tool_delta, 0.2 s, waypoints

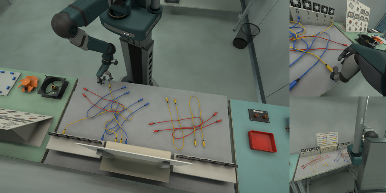R -285 908 561, 21 92 -33, -86 1 -50, 15, tips 17 26 107, 17 68 108, 6 43 74. Base. Camera 943, -1 90 44, 100 1 0

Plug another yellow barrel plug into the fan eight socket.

R495496504499501500501t500500500m500500499 B500500500
